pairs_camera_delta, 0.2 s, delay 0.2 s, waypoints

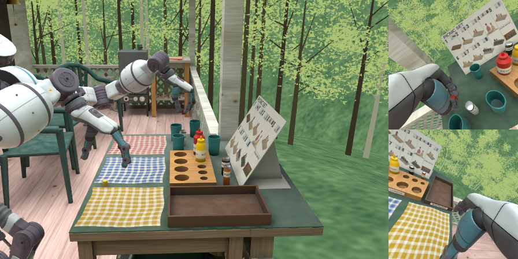R -276 86 1125, -1 95 31, 97 9 -24, 119, tips 21 -14 152, 30 130 154, 6 130 155. L -53 -97 1743, -2 95 31, -100 0 -6, 6, tips 22 -44 153, 33 -69 154, 8 -71 154. Base. Camera 633, 1 -95 -31

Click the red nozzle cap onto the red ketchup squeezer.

R: position x=+0 y=+0 z=+0 rotation rx=+0.1 ry=+0.0 rz=-0.1 | L: position x=+13 y=+4 z=-41 rotation rx=+0.1 ry=+0.2 rz=-0.3 grip=-6 thumb thumb_x=+0 thumb_y=-16 thumb_z=-6 index index_x=-1 index_y=+6 index_z=-2 middle middle_x=+0 middle_y=+9 middle_z=-4 | base forward=+0 left=+0 turn_left=+0.0
